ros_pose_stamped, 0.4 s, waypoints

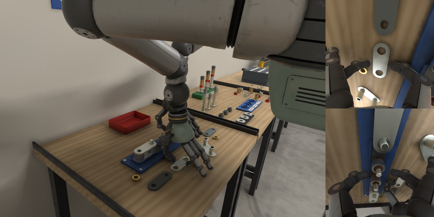R 444 -24 46, -11 17 -98, -97 -22 7, 44, tips 0 -32 129, 23 102 129, 0 30 130, -23 102 129. L 338 73 6, -17 0 -99, 99 0 -17, 40, tips 0 31 129, 23 -93 137, 0 -28 131, -23 -92 138. Base. Camera 54 580 415, 55 -75 -36, -79 -61 6
right_pose: {position: {x: 0.4435, y: -0.0241, z: 0.0458}, orientation: {x: -0.775, y: 0.623, z: 0.097, w: 0.034}}
right_gripper: {position: 0.0445}
right_thumb: {thumb_x: 0.0000, thumb_y: -0.0323, thumb_z: 0.1294}
right_index: {index_x: 0.0230, index_y: 0.1021, index_z: 0.1292}
right_middle: {middle_x: 0.0000, middle_y: 0.0299, middle_z: 0.1304}
right_ring: {ring_x: -0.0230, ring_y: 0.1025, ring_z: 0.1291}
left_pose: {position: {x: 0.3377, y: 0.0726, z: 0.0056}, orientation: {x: -0.706, y: -0.703, z: 0.060, w: 0.060}}
left_gripper: {position: 0.0405}
left_thumb: {thumb_x: 0.0000, thumb_y: 0.0306, thumb_z: 0.1285}
left_index: {index_x: 0.0230, index_y: -0.0934, index_z: 0.1367}
left_middle: {middle_x: 0.0000, middle_y: -0.0276, middle_z: 0.1307}
left_ring: {ring_x: -0.0230, ring_y: -0.0916, ring_z: 0.1377}
base: {forward: 0.0000, left: 0.0000, turn_left: 0.000}

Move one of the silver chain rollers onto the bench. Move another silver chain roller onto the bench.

right_pose: {position: {x: 0.4437, y: -0.0236, z: 0.0442}, orientation: {x: -0.775, y: 0.624, z: 0.097, w: 0.034}}
right_gripper: {position: 0.0448}
right_thumb: {thumb_x: 0.0000, thumb_y: -0.0320, thumb_z: 0.1295}
right_index: {index_x: 0.0230, index_y: 0.1024, index_z: 0.1289}
right_middle: {middle_x: 0.0000, middle_y: 0.0299, middle_z: 0.1302}
right_ring: {ring_x: -0.0230, ring_y: 0.1023, ring_z: 0.1293}
left_pose: {position: {x: 0.3827, y: 0.0556, z: 0.0582}, orientation: {x: -0.738, y: -0.670, z: 0.075, w: 0.021}}
left_gripper: {position: 0.0456}
left_thumb: {thumb_x: 0.0000, thumb_y: 0.0317, thumb_z: 0.1288}
left_index: {index_x: 0.0230, index_y: -0.1023, index_z: 0.1292}
left_middle: {middle_x: 0.0000, middle_y: -0.0302, middle_z: 0.1305}
left_ring: {ring_x: -0.0230, ring_y: -0.1021, ring_z: 0.1297}
